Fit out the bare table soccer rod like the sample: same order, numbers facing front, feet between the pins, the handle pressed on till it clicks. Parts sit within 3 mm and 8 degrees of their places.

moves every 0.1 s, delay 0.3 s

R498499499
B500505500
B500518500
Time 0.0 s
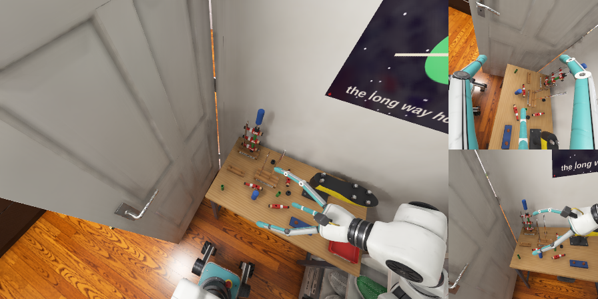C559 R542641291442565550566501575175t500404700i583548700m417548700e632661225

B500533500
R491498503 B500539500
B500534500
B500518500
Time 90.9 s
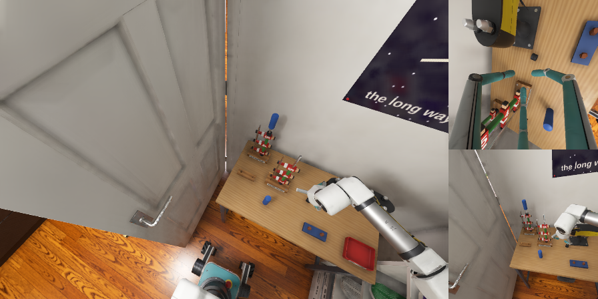C559 R601714319522590537434541438043t500472700i524514699m476514699e631633218

R505523499500497495500
R502514500
R500507499
hold
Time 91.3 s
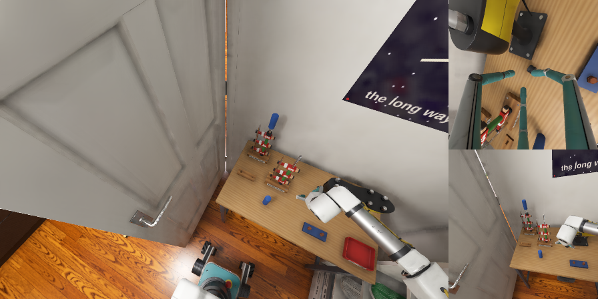C559 R607728318529587540446549431043t500472700i524514699m476514699e632638218

hold
hold
Rt500507500m499501500
Rt500513497
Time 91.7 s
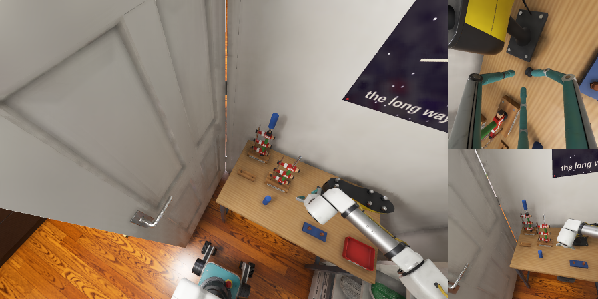C559 R608732319530587540448550431043t500472700i524514699m476514699e632638219

Rt500513496
Rt500513496
Rt500513495
Rt500512495
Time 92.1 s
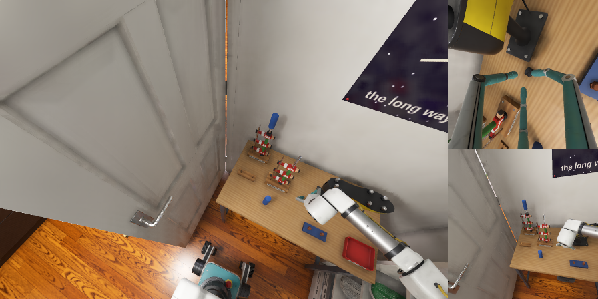C559 R608732319530587540448550431037t500482698i524514699m475515699e632638219

Rt500512495
Rt500512494
Rt500512494
Rt500511494
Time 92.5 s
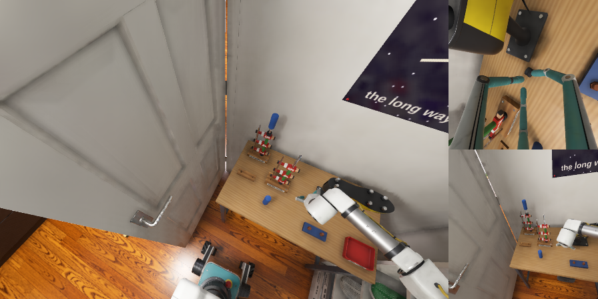C559 R608732319530587540448550431027t500498692i524514699m475515699e632638219

Rt500511493
Rt500511493
Rt500511493
Rt500510492
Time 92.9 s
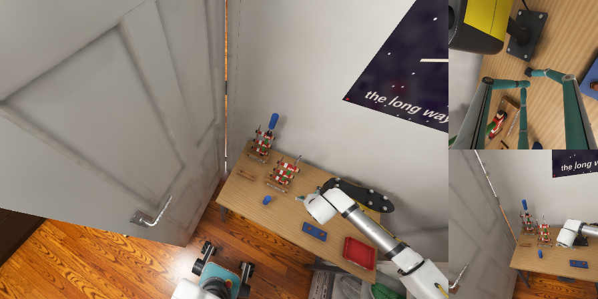C559 R608732319530587540448550431034t500513684i524514699m475515699e632638219

R502498501t500510492
R507498503t500510492
R512498505t500508493
R513498505t500508494
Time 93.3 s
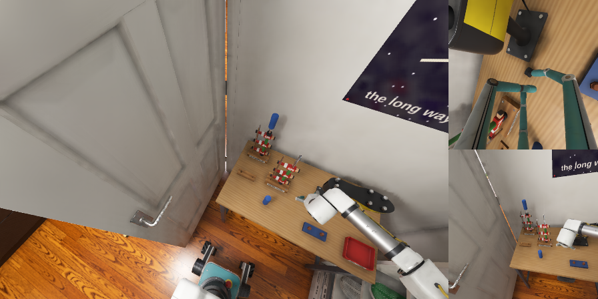C559 R608732319530587540448550431044t500527674i524514699m475515699e632638219

R510498504t500507495
Rt500506495
Rt500506495
Rt500506495
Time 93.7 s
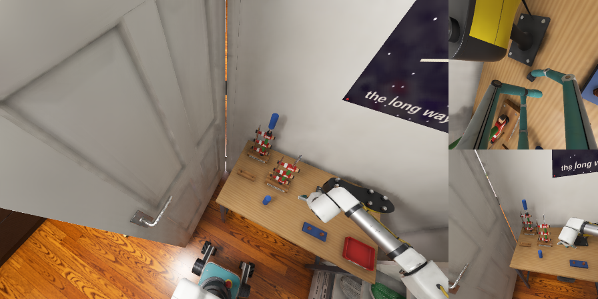C559 R612732320530587540448550431051t500539665i524514699m475515699e633639218

Rt500506496
Rt500506496
R499500499t500505496
R499505499
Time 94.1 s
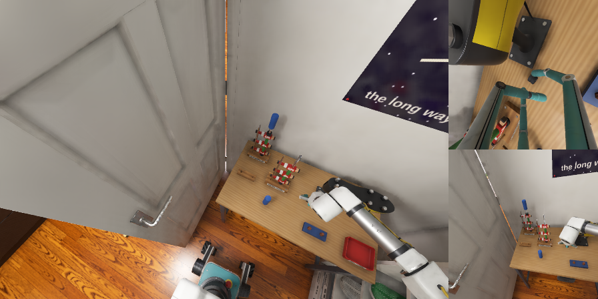C559 R613732321530587540448550431057t500547658i524514699m475515699e633639218

R498511499
R498516499
R498517499
R499516499
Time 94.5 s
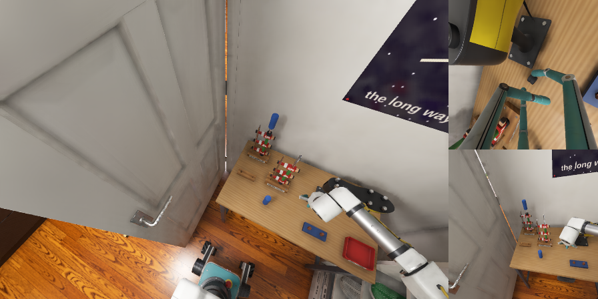C559 R613733321530587540448550431060t500553654i524514699m475515699e633639218

R499514499
R499511499
R499508499e500502502
R499504500
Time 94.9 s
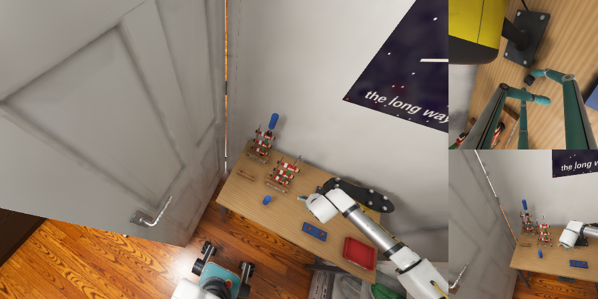C559 R613738320530587540448550431060t500553654i524514699m475515699e633641220

hold
hold
hold
Ri494497500m506496500
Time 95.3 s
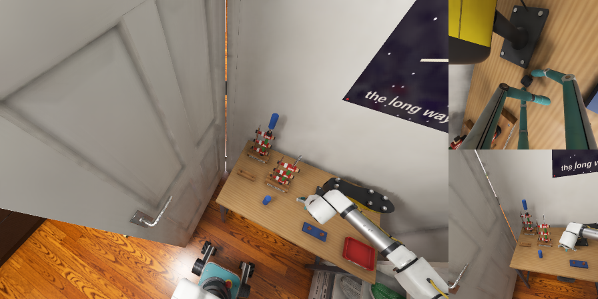C559 R613741320530587540448550431060t500553654i524514699m475515699e633642220

hold
Ri494496500m506496500
Ri495497500m505497500
hold
hold
